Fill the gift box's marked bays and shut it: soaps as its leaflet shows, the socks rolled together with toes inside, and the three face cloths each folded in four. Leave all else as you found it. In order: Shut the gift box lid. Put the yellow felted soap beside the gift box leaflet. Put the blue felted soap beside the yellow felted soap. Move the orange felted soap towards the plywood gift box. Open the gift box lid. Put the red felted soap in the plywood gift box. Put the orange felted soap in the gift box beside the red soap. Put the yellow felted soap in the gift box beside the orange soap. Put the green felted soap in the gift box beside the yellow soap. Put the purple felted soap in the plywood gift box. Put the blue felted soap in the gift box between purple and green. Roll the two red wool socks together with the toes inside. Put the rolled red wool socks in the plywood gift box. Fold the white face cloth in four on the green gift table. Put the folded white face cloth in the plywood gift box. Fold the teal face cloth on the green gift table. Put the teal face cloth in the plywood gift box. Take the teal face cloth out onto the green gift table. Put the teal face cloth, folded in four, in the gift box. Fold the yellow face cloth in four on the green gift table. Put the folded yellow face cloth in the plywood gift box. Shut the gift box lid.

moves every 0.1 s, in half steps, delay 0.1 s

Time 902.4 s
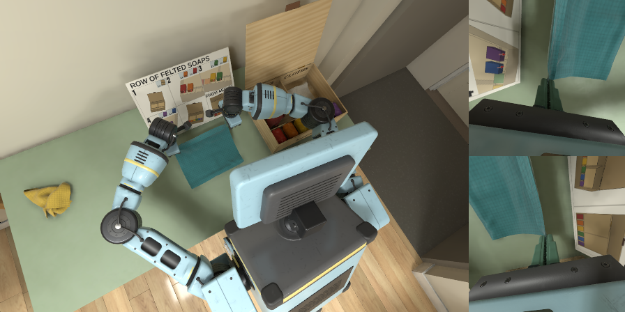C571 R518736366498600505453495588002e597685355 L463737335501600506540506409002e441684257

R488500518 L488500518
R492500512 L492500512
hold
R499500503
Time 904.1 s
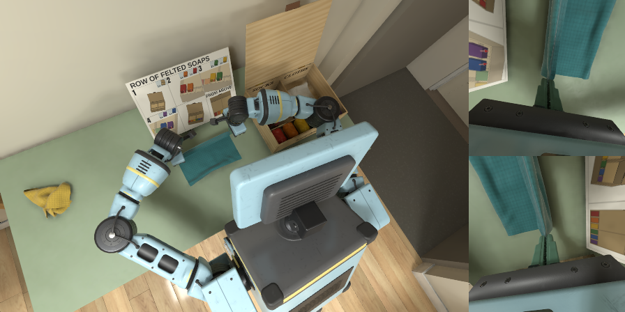C571 R524737357497600505453494588002e602684357 L469739326500600507541506409002e438684252

R516516471 L518516471
R515518474e512502503 L516518471
R517518473e510500502 L516520471500502500500
R516518471 L516520471
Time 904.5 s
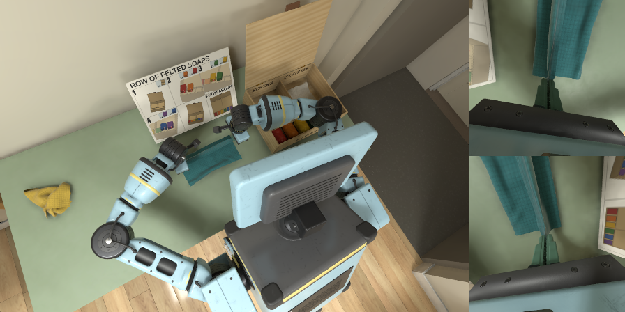C571 R527741351498600505453495588002e605686358 L473743319500600507540506409002e436685248

R515520474 L517520473500502500500
R515524474 L515524474498502501500
R514524477 L514524477
R513524479 L512526477500502500500
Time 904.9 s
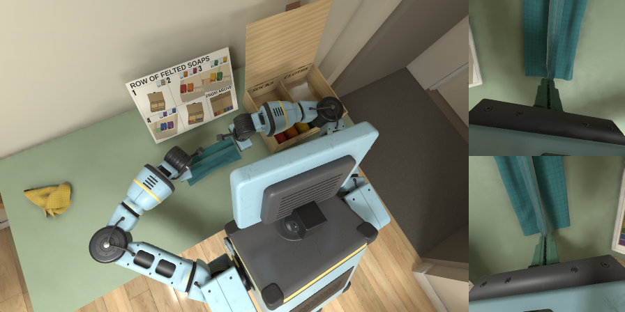C571 R530745345498600505453495588002e607687358 L476747313500600507539506408002e435687245

R509520485 L508522484
R505516491 L505516491
L503508497
hold
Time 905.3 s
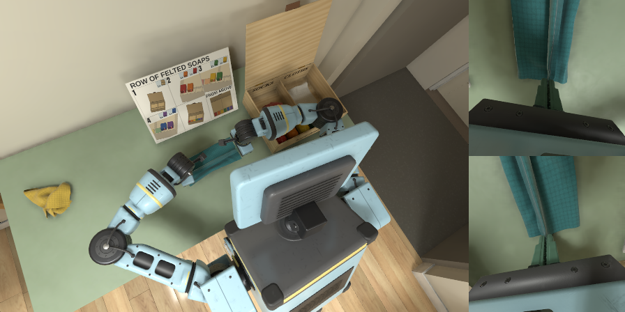C571 R532749342498600505453495588002e608690359 L478751310500600507538507408002e434689243

R499500498
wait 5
R501500497 L502500495
R504500494 L505502491
R507502491 L506502489
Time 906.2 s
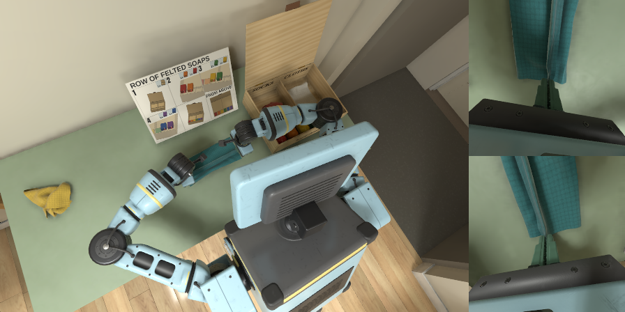C571 R532750342498600505453495588002e608690359 L478752309500600507538506408002e434689243

R506502489 L509502485
R506506489 L509504485
R507508491 L509506485
R506510493 L507510486
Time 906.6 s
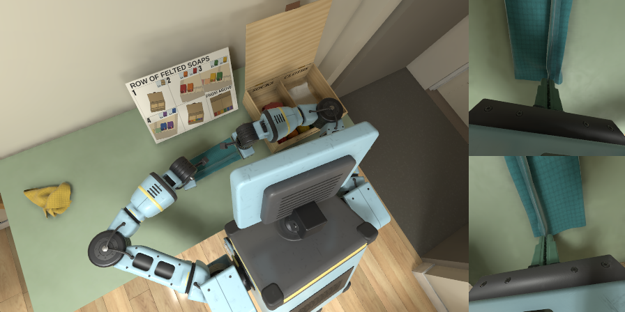C571 R534751339498600505453495588002e608690359 L480752306500600507538507408002e433689241

R504512494 L505512491
R501510497 L503512497
R500506500 L501510497
R500504500
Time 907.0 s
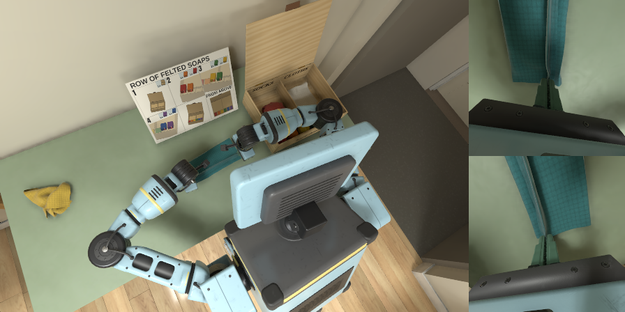C571 R534753338498600505453495588002e609691359 L481755304500600507538507408002e433691241

hold
hold
hold
R500498500500500500528 L500500500500500500528
hold
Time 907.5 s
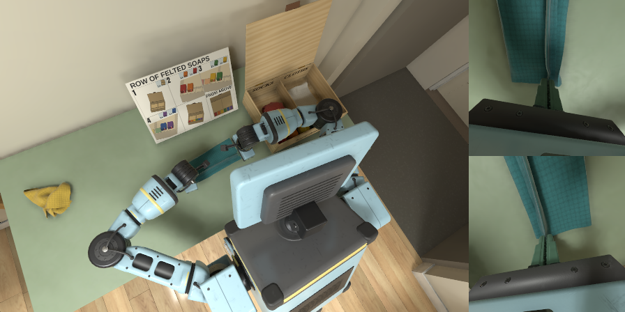C571 R534753338498600505453495588002e609692359 L481755304500600507538507408002e433691240

hold
L500498500
R500496500 L500494500
R500490500e500488500 L500490500
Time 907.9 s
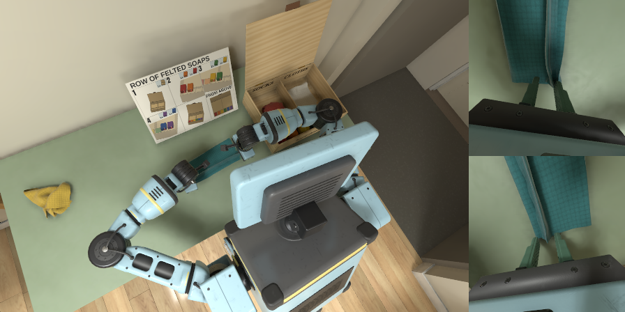C571 R534753338498600505453495588030e609692359 L481755304500600507538507408030e433691240

R500480500e502482499 L500482500500504500500e500484500
R498468501 L499470503500510500500
R499456503 L499456503500514500500
R499452503 L500450500499516503500
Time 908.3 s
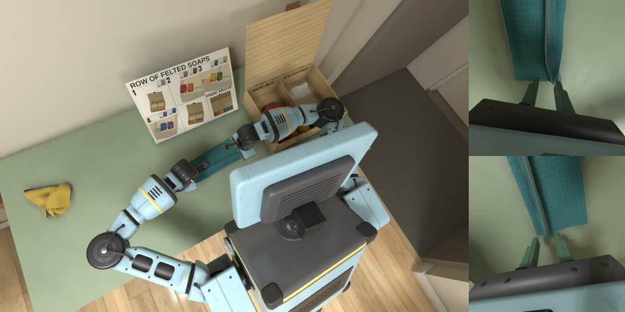C571 R534748338498600505453495588030e609688359 L481751304500600507535507406030e433688240

R499458503 L500456500499514503500
R498470501 L501470502500510500500
R500486500 L499486503
hold
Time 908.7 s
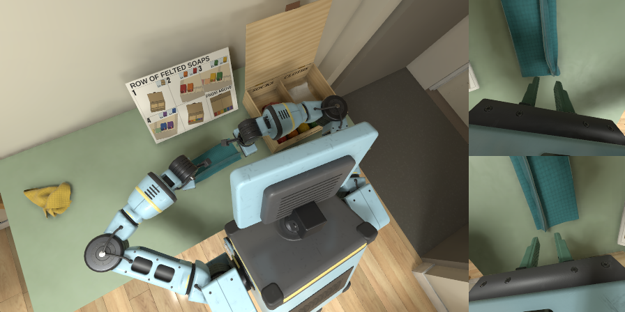C571 R534740338498600505453495588030e609684358 L481742305500600507525507403030e433684240

hold
hold
R499498498498508501520 L502502506498506501536
R500496496498518501500 L505502513497514499500
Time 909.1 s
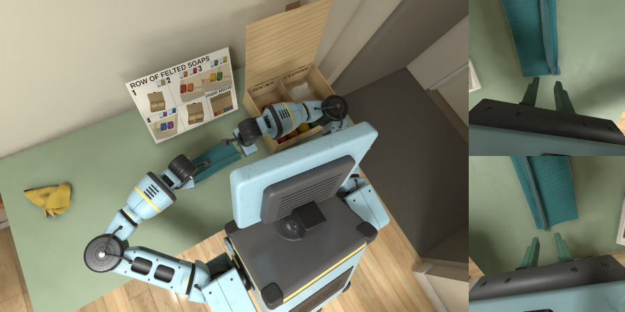C571 R534739338498600505454495588030e609684358 L481741305500600507524507403033e433684240

R501496493501524502500 L506500519497520497500
R502496490501528502500e500490500 L507500521496524495500
R501494491499530503500e501486497 L509502522494526496500
R501494491499532503500 L508502525495526498500
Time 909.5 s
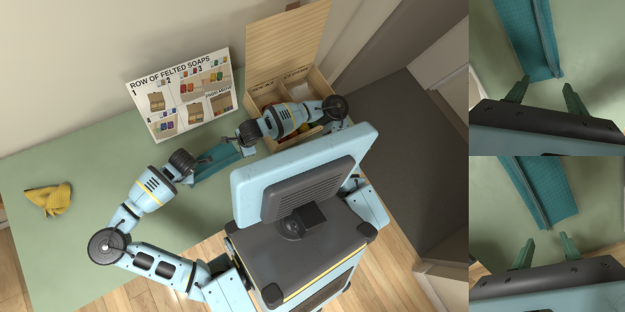C571 R534738337497600505472495596050e609683358 L482741309504600503508503400066e435685244

R500496489501532502500 L510502524495526498500
R498496490501532502500 L510500524496526495500
R498496490498532501500 L510500524496526495500
R497494488498530501500 L509502522495526498500
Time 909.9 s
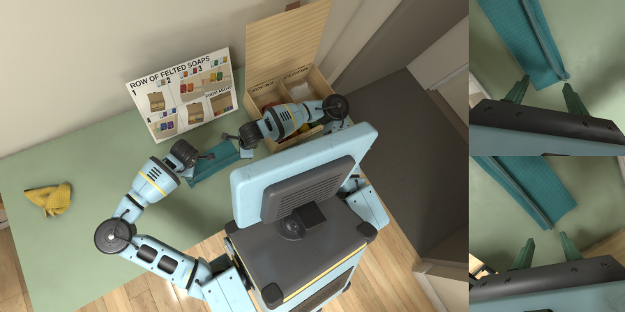C571 R534737335496600505493494600050e609681358 L484742314506600499490500400066e437685251

R497496488499530503500 L511504521495524498500
R497496488499530503500 L511502521497524497500
R497496488501532502500 L512502523497526497500e516494528
R497496488502532504500 L512504523498526496500e515498526
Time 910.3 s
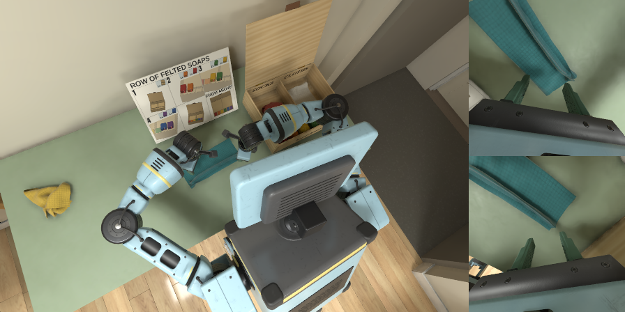C571 R534736332496600505517496598050e608681357 L487742319508600494471497404066e441686257

R495496489500530504500 L512504523499526498500
R493498488500530504500 L514506522499526498500
R492496486502532504500e489484494 L514508522501526497500
R492498486502532504500 L511510521501526497500
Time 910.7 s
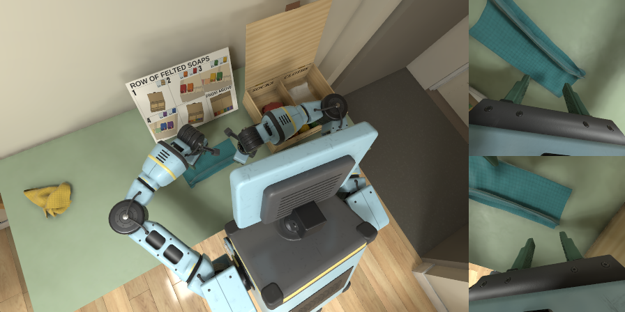C571 R532735329494600507543496590050e606680357 L490743324508599491450496413066e444687263

R491496484500530504500 L514510522501526497500
R492498486500530504500 L515512524501526497500
R490498487500530504500 L516514522502526499500
R489498485502532504500 L516512522502526499500
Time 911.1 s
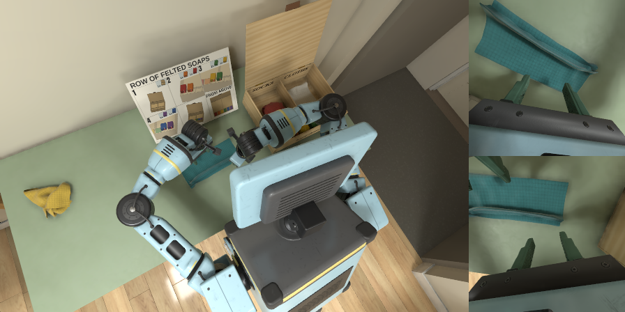C571 R530735326493599508561497579050e603677356 L493746329509599490435498424066e448689268

R489498483502532504500 L516514522499526498500
R489498483500530504500 L516514522499526498500
R490498487499522503500 L513512516501520497500
R492498492501516502500 L509508511501514497500
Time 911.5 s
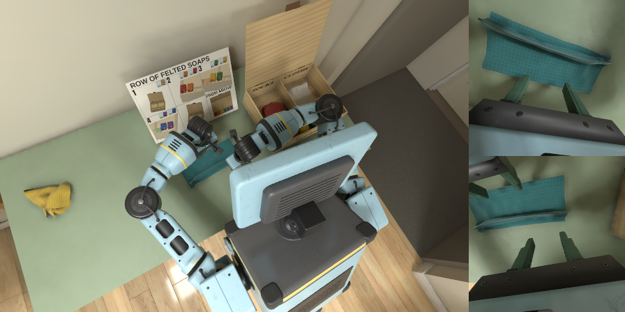C571 R528734323492599511578499562050e599676354 L497749333508599489421499439066e453691274

hold
hold
L500500500
hold
L500502500501500502500
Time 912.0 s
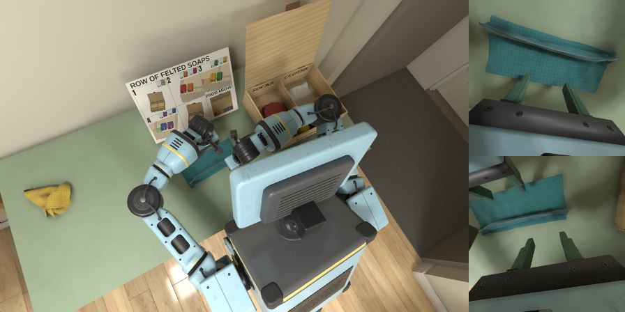C571 R527734322492599512583500556050e598676354 L498750335508599488417500444066e454692275

L501516502503500503500
L502530506506500504500
L502536504
L501534502
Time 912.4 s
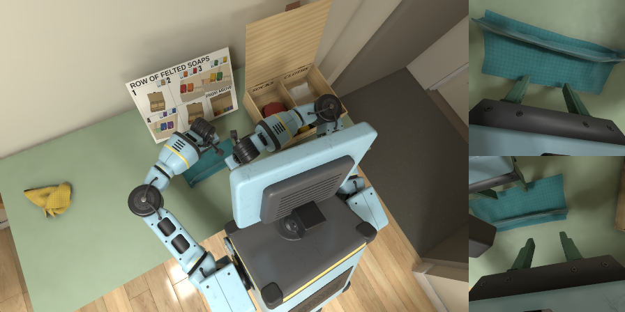C571 R527734322492599511583500556050e598676354 L498754335506599491417500444066e454693275

L500524500
L500514500
L500510500
L500508500
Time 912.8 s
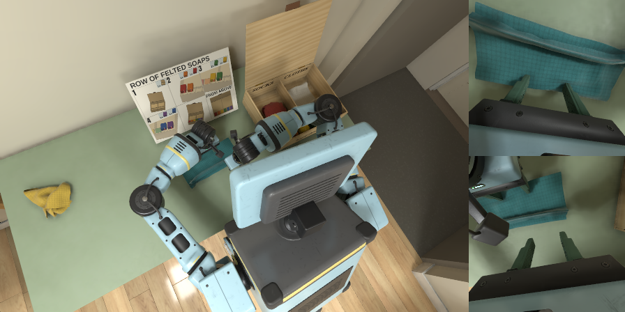C571 R527734322492599511583500556050e598676354 L498759336506599491417500444066e454696275

L500504500
hold
hold
L499504498
L499506498
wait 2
L500506500498500501497
hold
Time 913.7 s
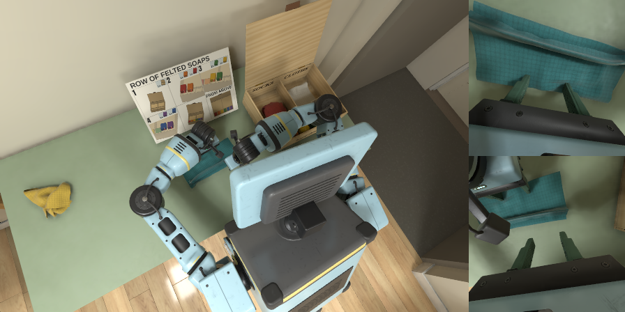C571 R527734322492599511583500556050e598676354 L498759336506599492417500444066e454696275

L499506498498500501497
hold
L497506499498500501497
hold
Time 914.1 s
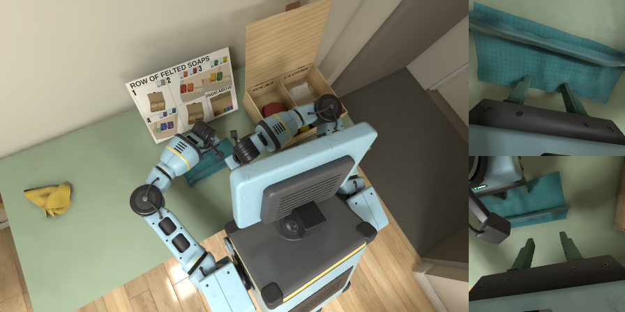C571 R527734322492599511583500556050e598676354 L498759336506599492417500444061e454696275

L499506498498500501497
hold
L499506498498500501497
hold
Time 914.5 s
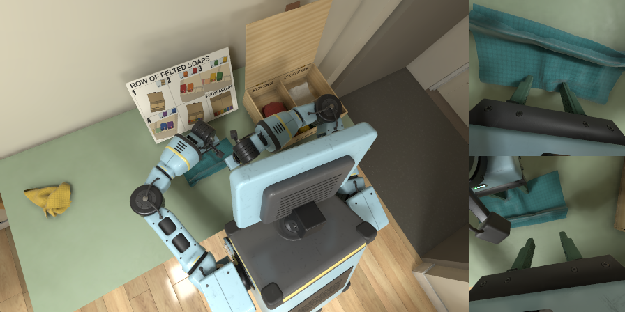C571 R527734322492599511583500556050e598676354 L498759336506599492417500444055e454697275

L497506499498500501497
hold
L499506498500500500497
hold
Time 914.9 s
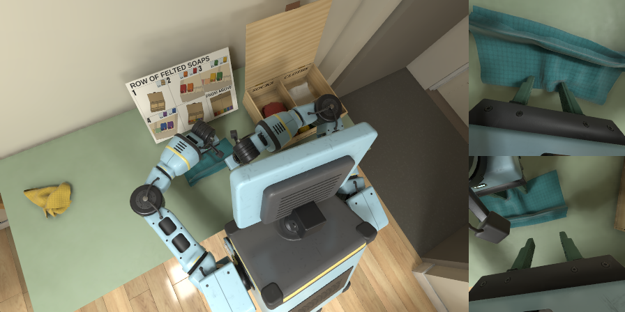C571 R527734322492599511583500556050e598676354 L498759336506599491417500444050e454697275

L498506496498500501497
hold
L499506498498500501497
hold
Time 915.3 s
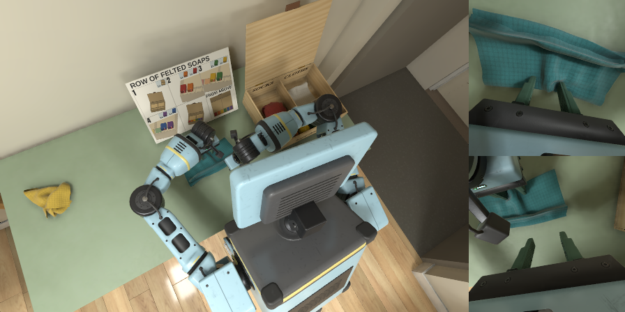C571 R527734322492599511583500556050e598676354 L498759336506599492417500444044e454697275

L499506498498500501497
hold
L499506498498500501497
hold
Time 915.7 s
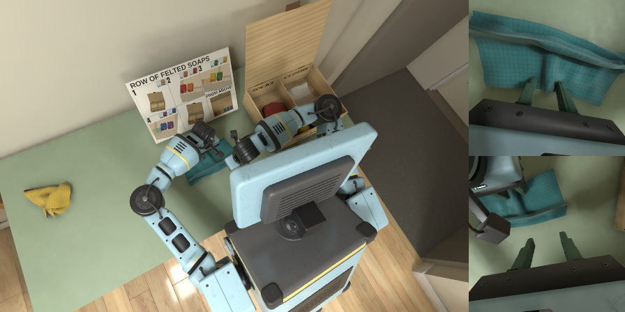C571 R527734322492599511583500556050e598676354 L498759336506599492417500444038e454697275

L497506499500500500497
hold
L499506498498500501497
hold
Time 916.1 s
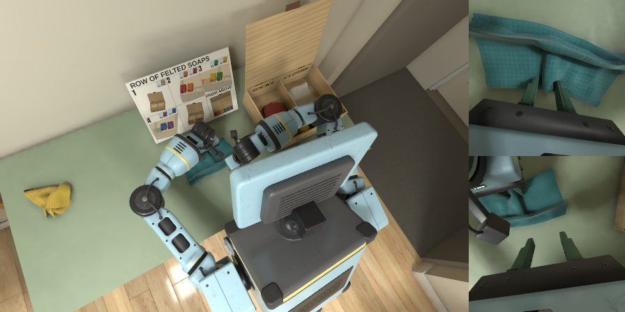C571 R527734322492599511583500556050e598676354 L498759336506600492417501444033e454697275

L499506498498500501497
hold
L497506499498500501497
hold
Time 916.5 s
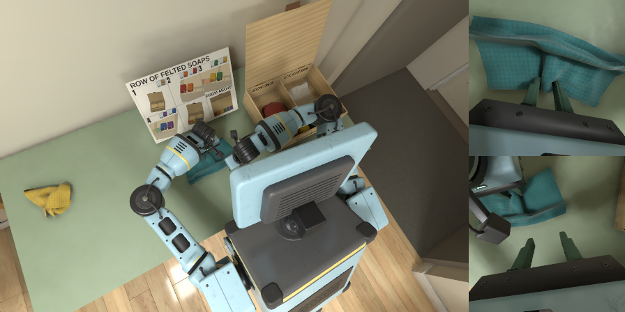C571 R527734322492599511583500556050e598676354 L498759336506599492417500444027e454696275

L499506498500500500497
hold
L499506498498500501497
hold
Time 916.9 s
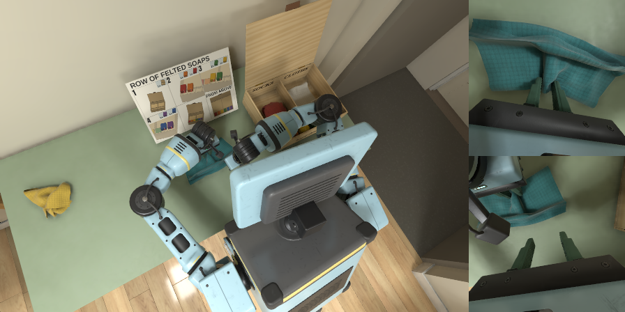C571 R527734322492599511583500556050e598676354 L498759336506600492417501444022e454697275

L499506498498500501497
hold
L499506498500500500497
hold
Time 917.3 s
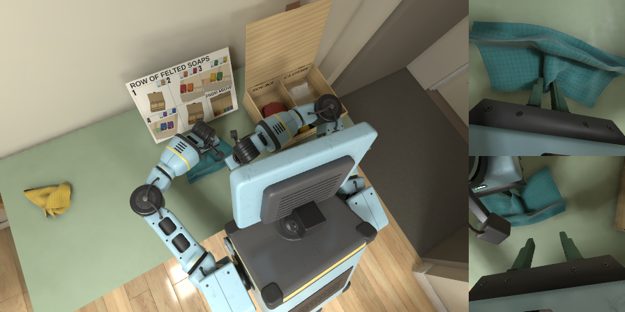C571 R527734322492599511583500556050e598676354 L498759336506599492417500444016e454696275

L497506499498500501497
hold
L499506498498500501497
hold
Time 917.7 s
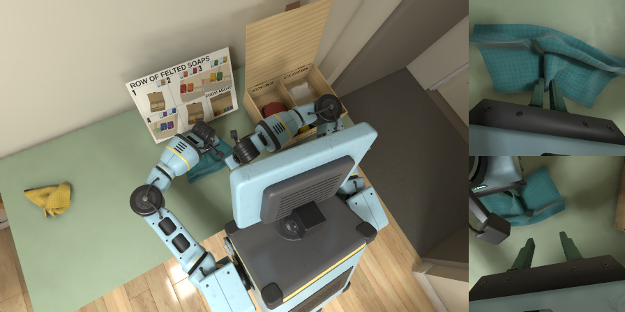C571 R527734322492599511583500556050e598676354 L498759336506599492417500444012e454696275

L500506500500500500497
hold
hold
hold
hold
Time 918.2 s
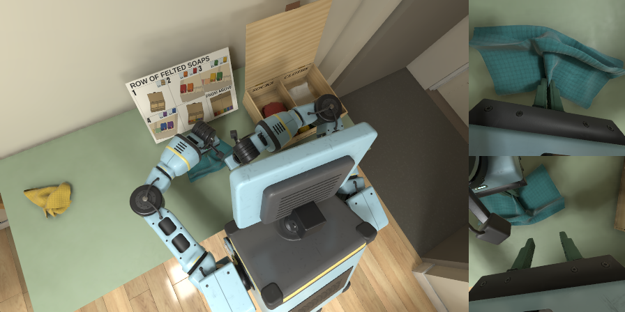C571 R527734322492599511583500556050e598676354 L498759336505600492417500444004e454696275

hold
L497498499497500499497e503492503
L497490499497500497500
L500478500496500495500
L500472500494500496504
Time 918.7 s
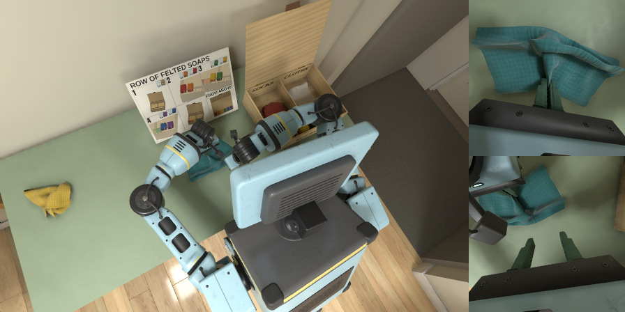C571 R527734322492599511583500556050e598675354 L498758335507599490417500444003e454695275

L501468502492500497500
L501470502491500495500
L501470502493500494500
L498470501493500494500
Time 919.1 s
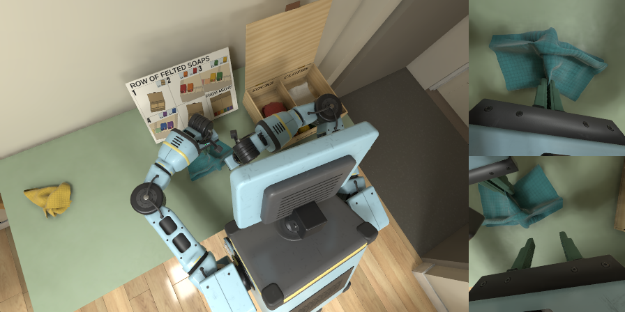C571 R527734322492599511583500556050e598675354 L498751336510598484417500444004e455693277

L498468501491500495500
L501470502491500495500
L501478502493500494500
L498486501
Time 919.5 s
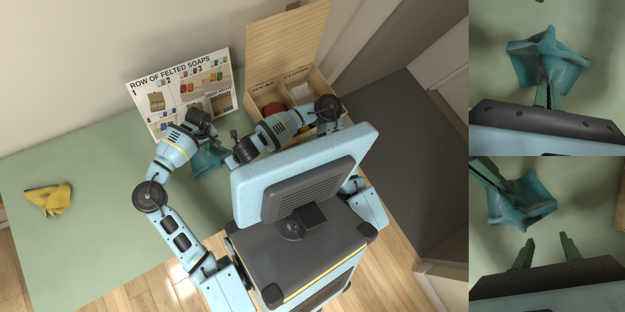C571 R527734322492599511583500556050e598675354 L498744336514597479417500444004e457691278

L498492501497500499500
hold
hold
hold
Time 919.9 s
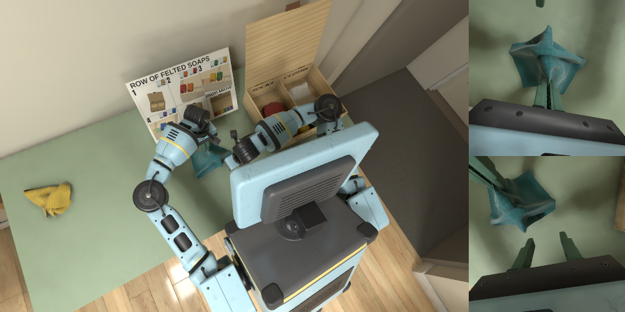C571 R527734322492599511583500556050e598675354 L498743336515596477417500444004e458690279

hold
R491492499503502503495
R480482498509502507500
R467480499513502510495
R460486502515502511500
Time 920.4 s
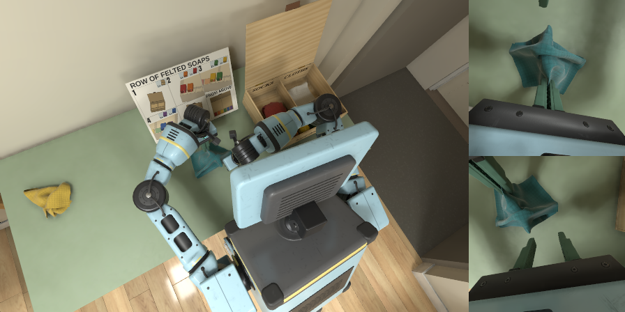C571 R525732322490598515583500556045e596674353 L498743336515596477417500444004e458690279

R458502504518502512495
R459514506518500512500
R468518507513500510500e477498488
R480516504509500505500
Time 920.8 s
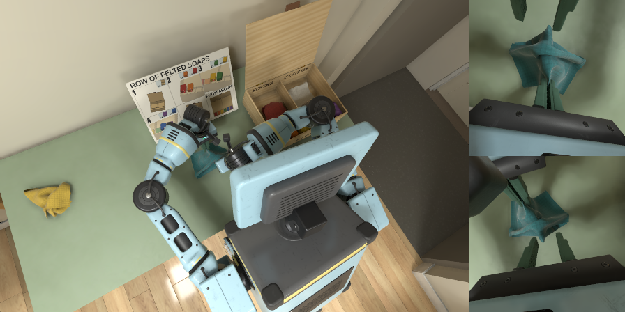C571 R515733323481594528584500555036e590672350 L498743336515596477417500444004e458690279

R492508501503500503500
R498502501501500502500
hold
hold
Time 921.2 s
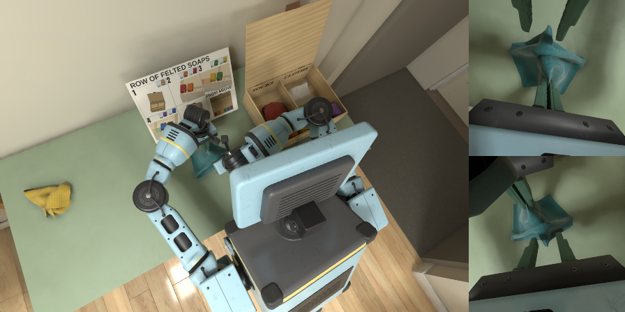C571 R513734323479593531584500555036e588672349 L498743336515596477417500444004e458690279

R499506503500500500504
R497512503
R495516504
R495520504
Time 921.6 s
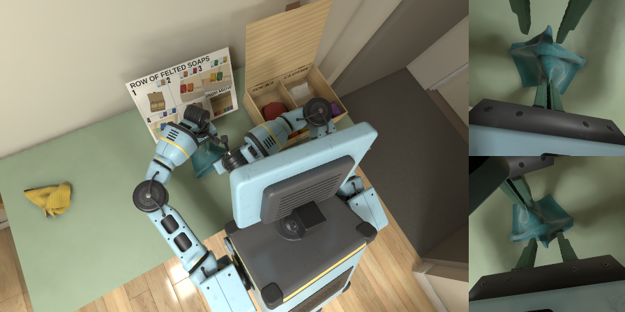C571 R513736324480593531584500555040e588673349 L498743336515596477417500444004e458690279

R496520506
R496520506
R495516504
R497510503
